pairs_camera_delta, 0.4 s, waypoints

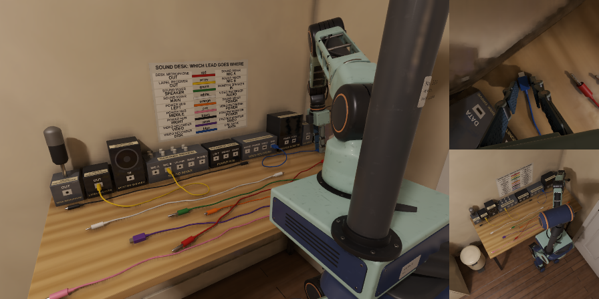R 445 -12 1145, 19 91 38, 14 36 -92, 29. Base. Camera 437, -2 -93 -36

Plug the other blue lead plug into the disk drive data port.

position x=+0 y=+3 z=+2 rotation rx=-0.1 ry=+0.1 rz=+0.0 grip=-17
